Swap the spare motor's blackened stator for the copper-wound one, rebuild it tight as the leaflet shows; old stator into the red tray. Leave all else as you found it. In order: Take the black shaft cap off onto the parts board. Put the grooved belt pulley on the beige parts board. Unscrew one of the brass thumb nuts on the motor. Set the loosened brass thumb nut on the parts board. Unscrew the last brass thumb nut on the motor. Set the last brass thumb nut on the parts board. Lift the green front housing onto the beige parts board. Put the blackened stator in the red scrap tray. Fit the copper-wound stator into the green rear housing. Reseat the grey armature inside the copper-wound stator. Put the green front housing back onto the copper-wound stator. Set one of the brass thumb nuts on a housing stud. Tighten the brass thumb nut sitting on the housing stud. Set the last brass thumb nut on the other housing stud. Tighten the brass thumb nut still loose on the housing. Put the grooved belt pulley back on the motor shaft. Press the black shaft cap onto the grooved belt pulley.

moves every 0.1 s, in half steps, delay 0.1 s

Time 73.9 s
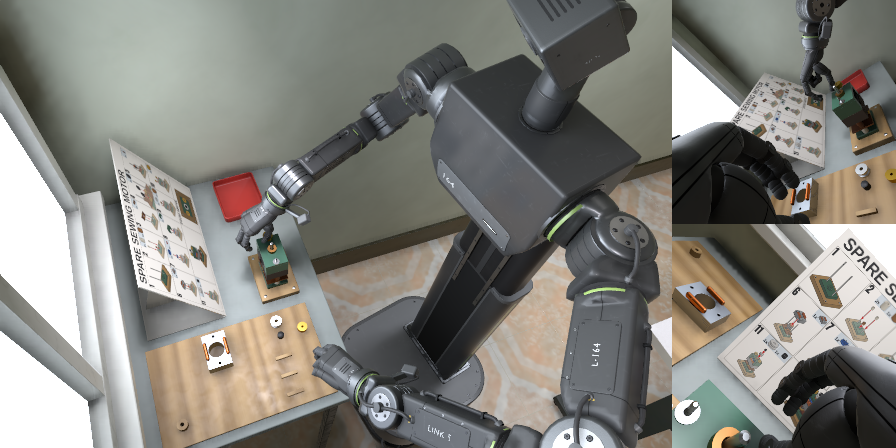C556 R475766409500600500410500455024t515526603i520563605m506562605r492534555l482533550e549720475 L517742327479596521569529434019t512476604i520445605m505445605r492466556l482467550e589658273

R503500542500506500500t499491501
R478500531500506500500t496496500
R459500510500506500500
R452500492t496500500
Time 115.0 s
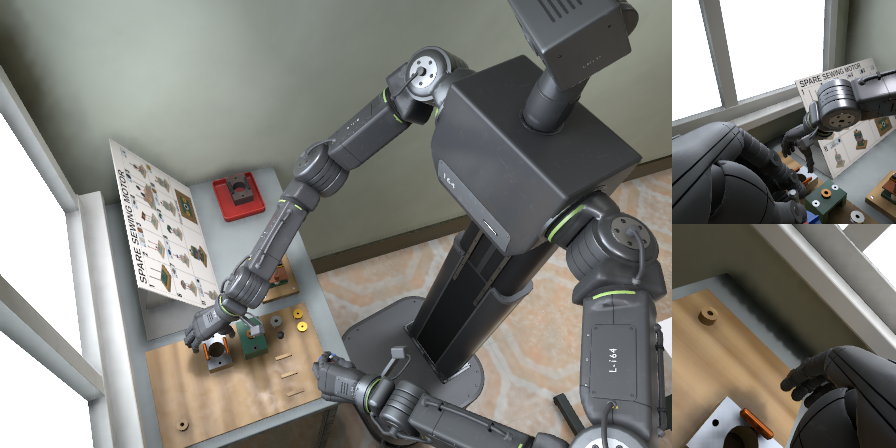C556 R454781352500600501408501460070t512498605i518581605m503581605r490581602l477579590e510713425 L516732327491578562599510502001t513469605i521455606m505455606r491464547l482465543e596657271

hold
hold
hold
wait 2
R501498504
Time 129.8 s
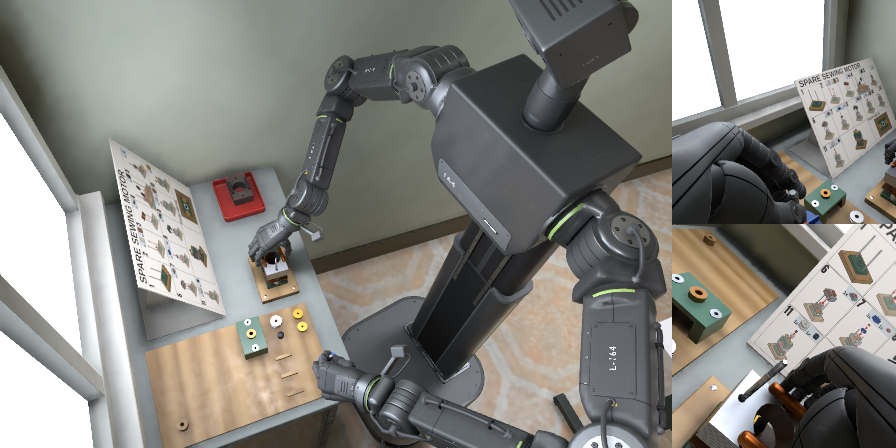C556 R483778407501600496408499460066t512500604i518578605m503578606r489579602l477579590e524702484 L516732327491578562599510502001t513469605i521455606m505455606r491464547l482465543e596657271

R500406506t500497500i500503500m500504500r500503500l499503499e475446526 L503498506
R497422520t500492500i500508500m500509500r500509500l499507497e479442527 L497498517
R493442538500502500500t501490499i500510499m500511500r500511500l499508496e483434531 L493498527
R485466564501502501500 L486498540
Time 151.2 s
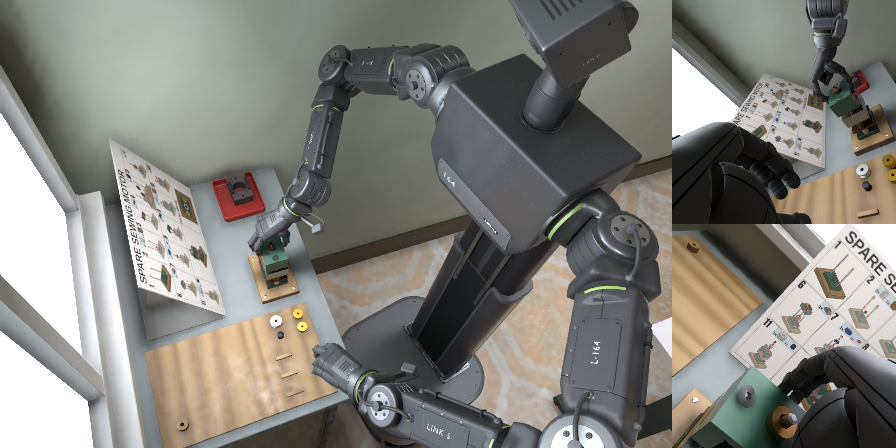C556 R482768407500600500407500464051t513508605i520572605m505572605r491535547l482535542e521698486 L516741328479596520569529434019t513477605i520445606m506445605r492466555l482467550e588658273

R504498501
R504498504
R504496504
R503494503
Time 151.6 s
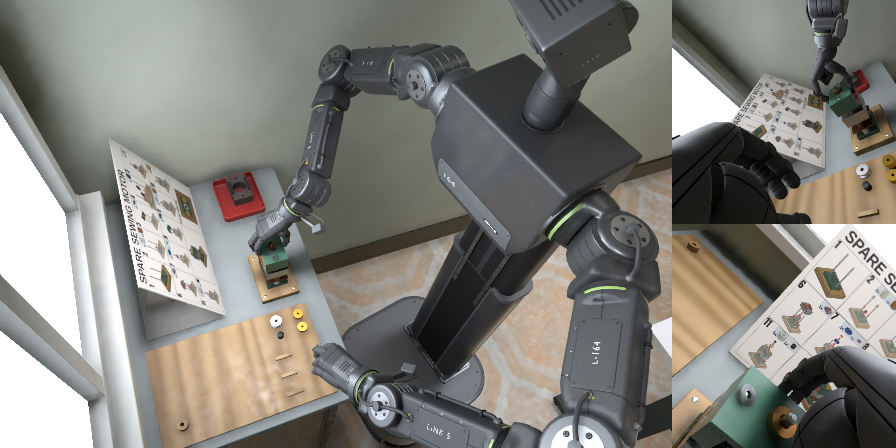C556 R483768408500600500407500464051t513509605i520572605m505572605r491535547l482535542e521698486 L516741328479596520569529434019t513477605i520445606m506445605r492466555l482467550e588658273

R503492500
R503490500e493494499
Re493496499
hold
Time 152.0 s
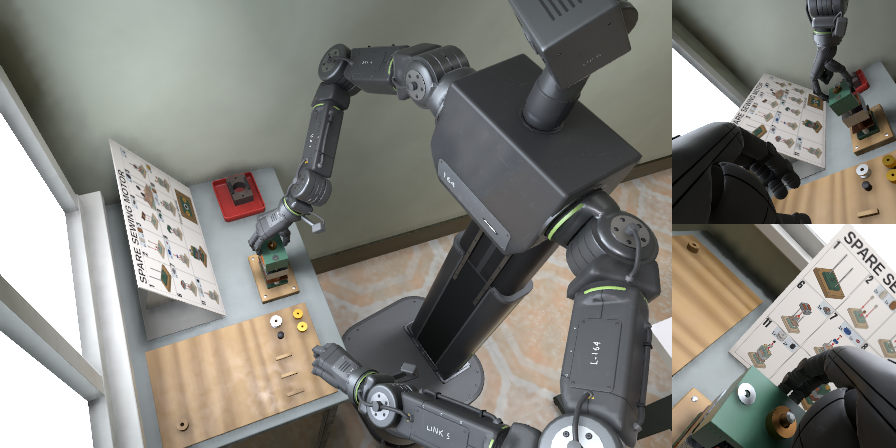C556 R483767408499600500407499464051t513509605i520572605m505572605r491535547l482535542e520697486 L516741328479596520569529434019t513477605i520445606m506445605r492466555l482467550e588658273

R504498499
R504498496
hold
hold
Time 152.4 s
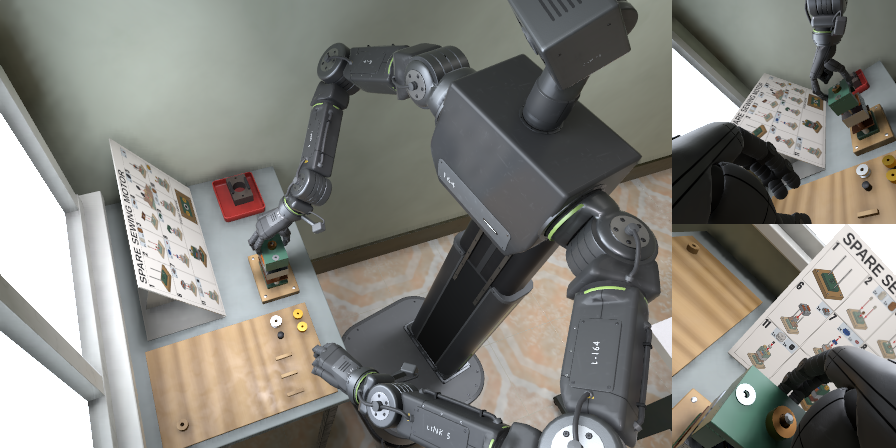C556 R483767408500600500407500464051t513509605i520572605m505572605r491535547l482535542e520697486 L516741328479596520569529434019t513477605i520445606m506445605r492466555l482467550e588658273

hold
R503500500
R503502500
R504504499
hold
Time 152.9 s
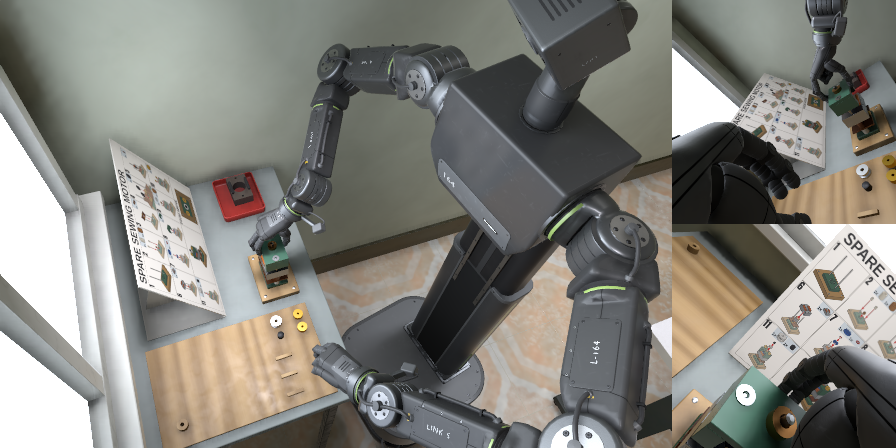C556 R483768407500600500407499464051t512509605i519572605m505572605r491535547l482535542e520698486 L516741328479596520569529434019t513477605i520445606m506445605r492466555l482467550e588658273

hold
R503498500
hold
hold
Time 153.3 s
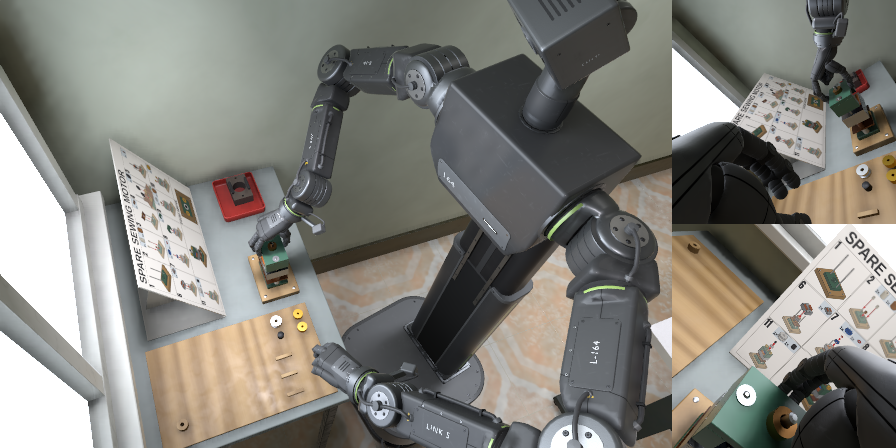C556 R483768407500600500407499464051t512509605i519572605m505572605r491535547l482535542e521698486 L516741328479596520569529434019t513477605i520445606m506445605r492466555l482467550e588658273

R503496500
R503494500
R503492500
R503492500
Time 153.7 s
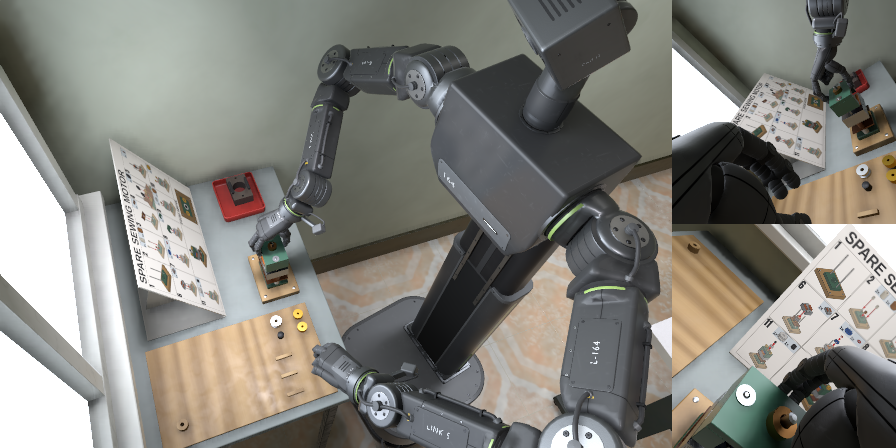C556 R483768407500600500407500464051t512509605i519572605m505572605r491535547l482535542e520698486 L516741328479596520569529434019t513477605i520445606m506445605r492466555l482467550e588658273

Rt503522497i500490500m499487498r500501500
hold
R503496500
hold
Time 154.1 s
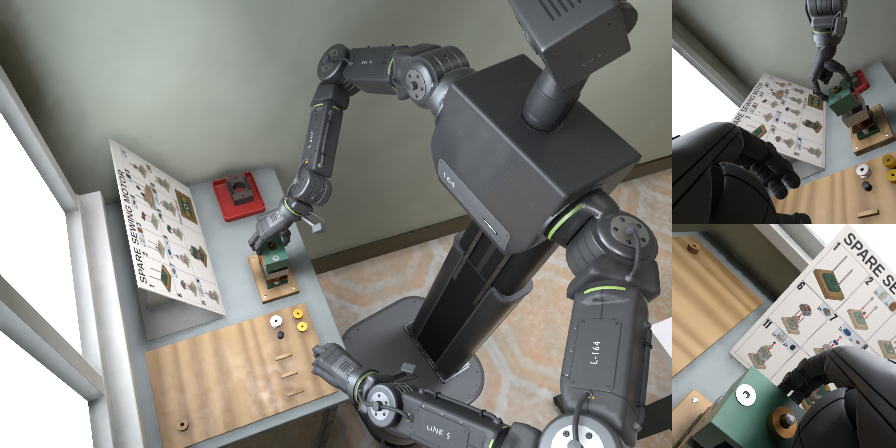C556 R483767407500600500407500464051t513509605i520572606m505572605r491536547l482535542e520697486 L516741328479596520569529434019t513477605i520445606m506445605r492466555l482467550e588658273

R501496501
hold
R503498500
R503502500
hold
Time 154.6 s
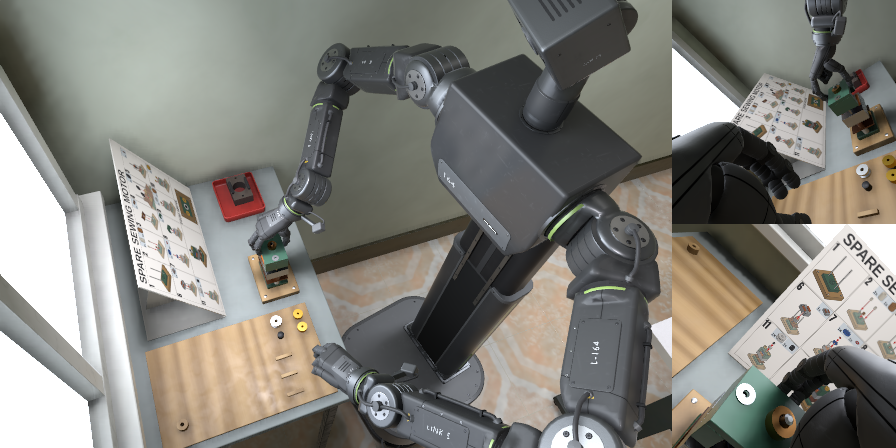C556 R483767407500600500407499464051t513508605i520572606m505572605r491536547l482535542e520697486 L516741328479596520569529434019t513477605i520445606m506445605r492466555l482467550e588658273

R503504500
hold
Rt500522496i500489499m500488498
hold
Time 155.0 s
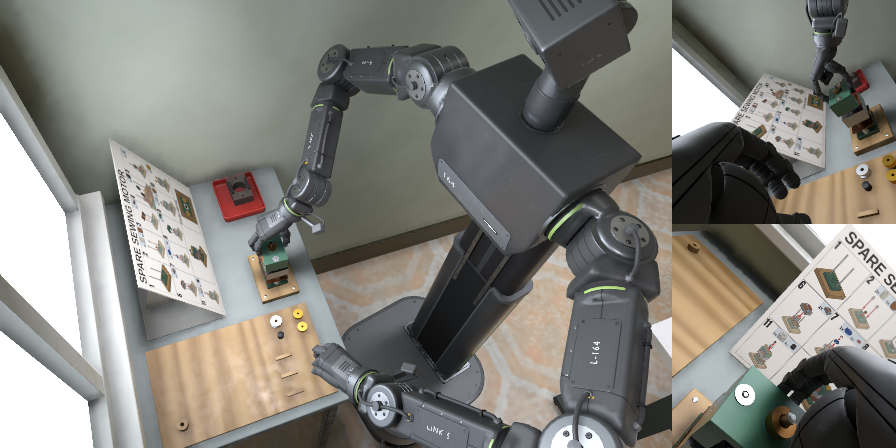C556 R483768407500600500407500464051t513508605i520572606m505572605r491536547l482535542e521698486 L516741328479596520569529434019t513477605i520445606m506445605r492466555l482467550e588658273

hold
R503496500500502500500
R504496499500504500500
hold
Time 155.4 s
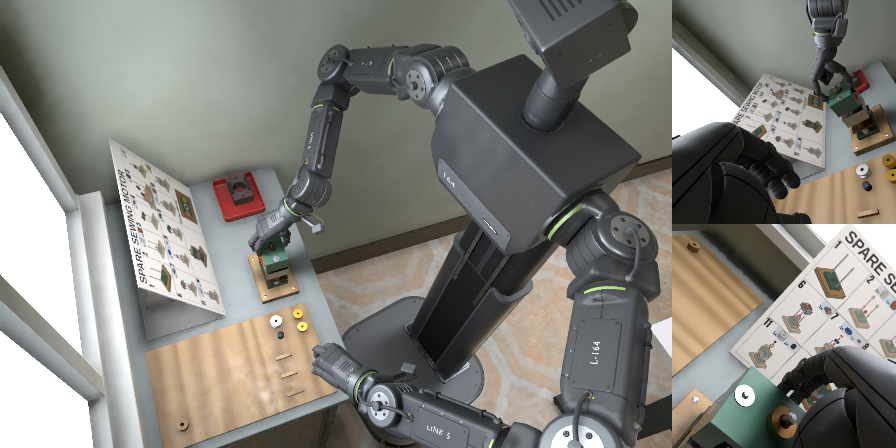C556 R483768407500600500406500465051t512508604i520572606m505572605r491536547l482535542e521698486 L516741328479596520569529434019t513477605i520445606m506445605r492466555l482467550e588658273

hold
R503494500
R503492500
hold
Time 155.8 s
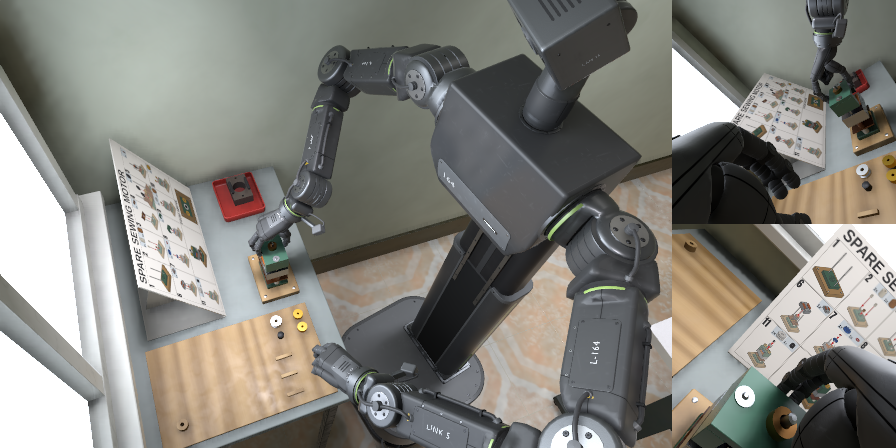C556 R483768407500600500406500466051t512508604i520571606m505572605r491536547l482535542e521698486 L516741328479596520569529434019t513477605i520445606m506445605r492466555l482467550e588658273

R503494500
R501494501500498500500
R500496503500494500500
Rt503522497i499490499
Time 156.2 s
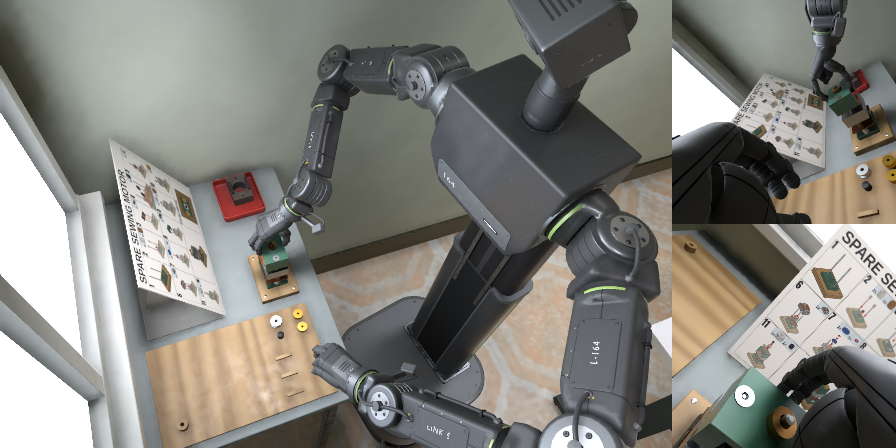C556 R483767407500600500406500465051t512508604i520571606m505572605r491536547l482535542e520698486 L516741328479596520569529434019t513477605i520445606m506445605r492466555l482467550e588658273

hold
R501500501
hold
R503502500
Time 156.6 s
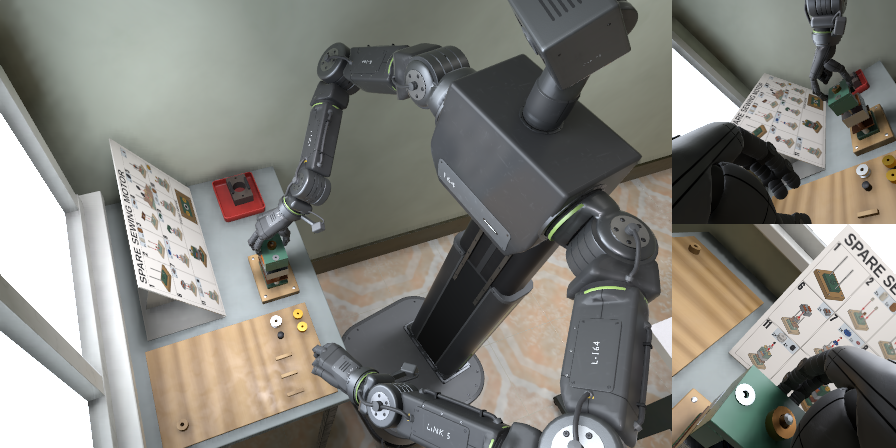C556 R482767408500600500407500463051t514508605i520572605m505571605r491536547l482535542e520697486 L516741328479596520569529434019t513477605i520445606m506445605r492466555l482467550e588658273

R503502500
hold
hold
hold
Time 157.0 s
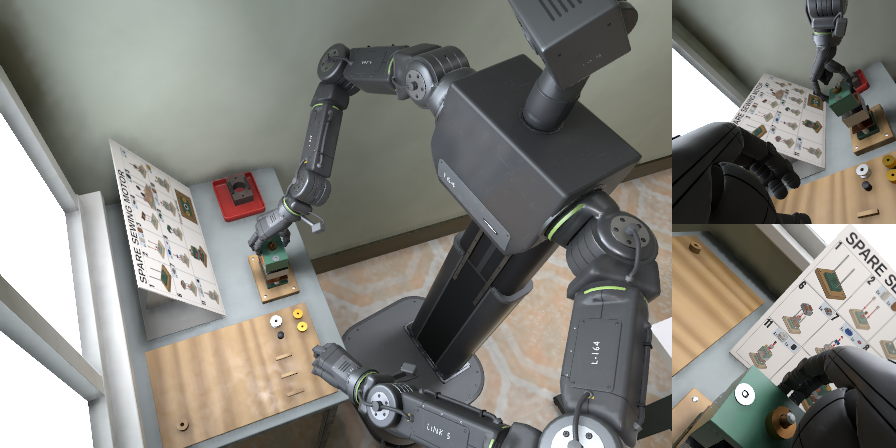C556 R482768408500600500407500463051t514508605i520571605m505571605r491536547l482535542e520697486 L516741328479596520569529434019t513477605i520445606m506445605r492466555l482467550e588658273

R504498499501502501500
R506498497t500523497
hold
R504498499500502500500
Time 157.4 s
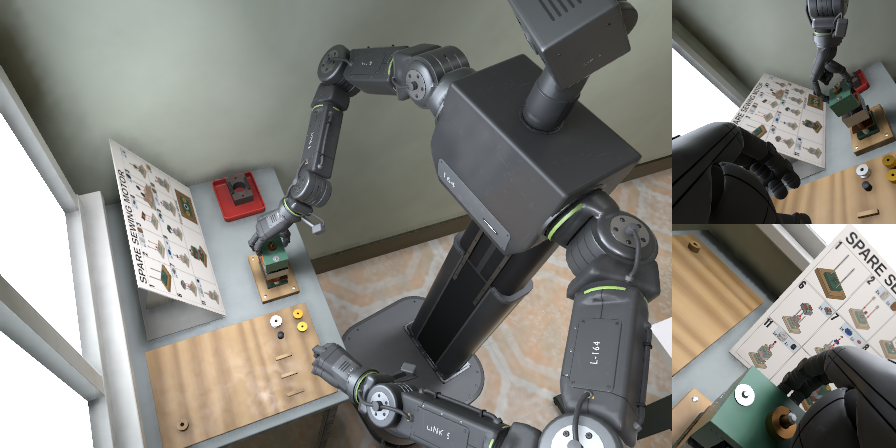C556 R483768407499600500407499464051t513508605i520571605m505571605r491536547l482535542e521698486 L516741328479596520569529434019t513477605i520445606m506445605r492466555l482467550e588658273

R503494500
R503490500
hold
hold
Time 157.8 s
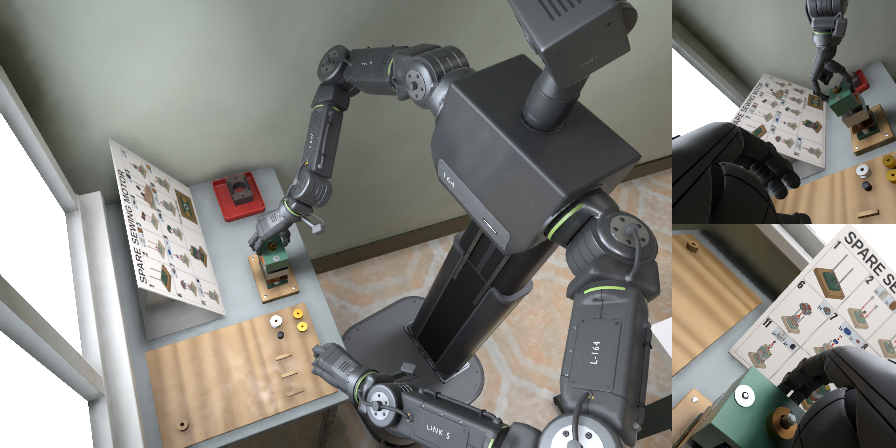C556 R483767407499600500406500465051t512508605i520571605m505571605r491536547l482535542e521698486 L516741328479596520569529434019t513477605i520445606m506445605r492466555l482467550e588658273

R501496501
R501496504
hold
R503498503500498500500
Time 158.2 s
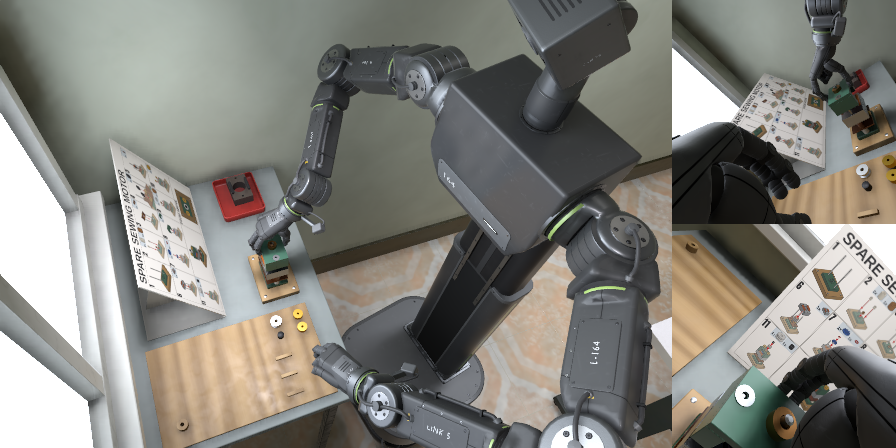C556 R483767408499600500407500465051t512508605i520571605m505571605r491536547l482535542e520698486 L516741328479596520569529434019t513477605i520445606m506445605r492466555l482467550e588658273

R501500501
R501502501
R501502501
R503502500
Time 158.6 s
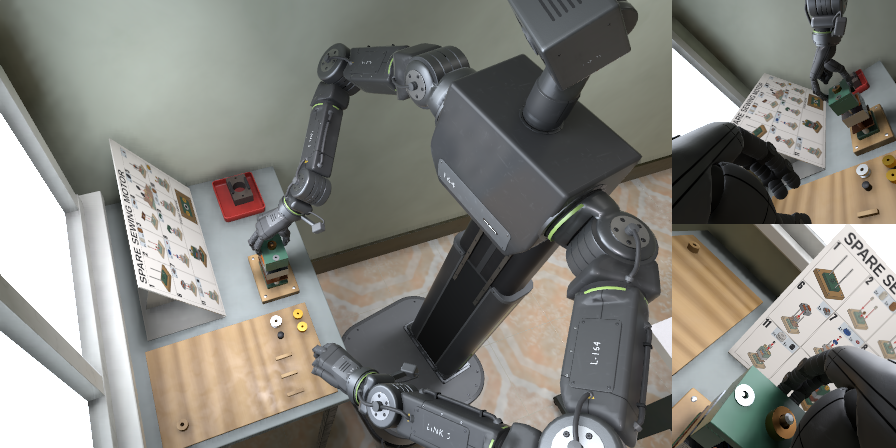C556 R482768408500600500407500464051t513508605i520571605m505571605r491536547l482535542e520697486 L516741328479596520569529434019t513477605i520445606m506445605r492466555l482467550e588658273

R503502500
hold
hold
hold
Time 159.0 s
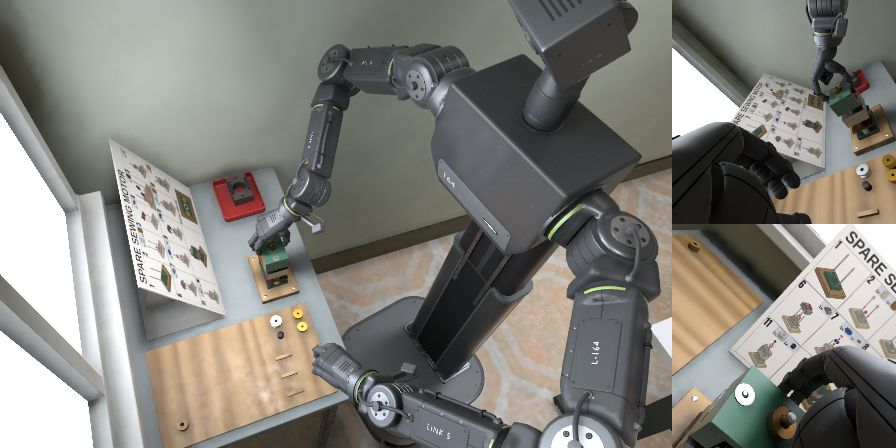C556 R482768408500600500407500464051t513508605i520571605m505571605r491536547l482535542e521698486 L516741328479596520569529434019t513477605i520445606m506445605r492466555l482467550e588658273

R503500500
R503502500
R504506499499502501500
R504510499
R503514500
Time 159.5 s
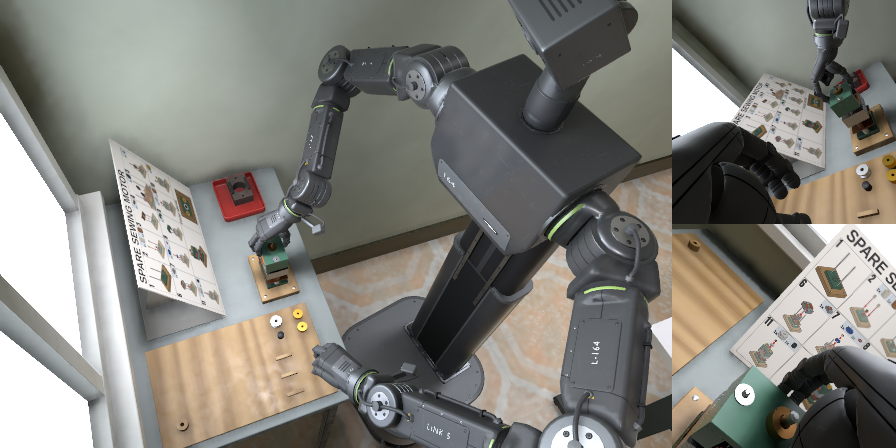C556 R483769408499600500407499464051t513508605i520572605m505572605r491536547l482535542e521698486 L516741328479596520569529434019t513477605i520445606m506445605r492466555l482467550e588658273

R503516500500500500500
hold
R504506501
hold
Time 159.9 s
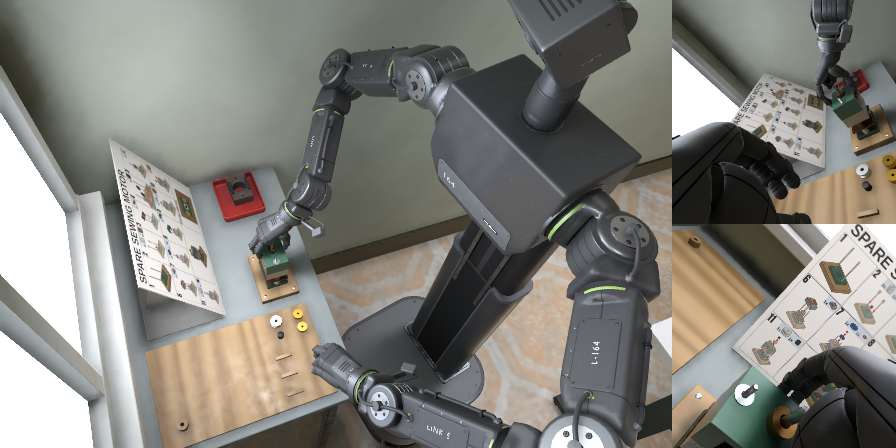C556 R483771407499600500407499464051t512508605i520572605m505572605r491536547l482535542e522700485 L516741328479596520569529434019t513477605i520445606m506445605r492466555l482467550e588658273

hold
Rt501517498i500492500m500491499
Rt500506500i500497500m500497500
Rt500499500i500501500m500501500
Rt500498500i500501500
Rt500498500i500501500m500501500
Rt500497500i500502500m500502500
Rt500494500i500505500m500505500r500499501l500499501
Rt500495500r500500503l501498502
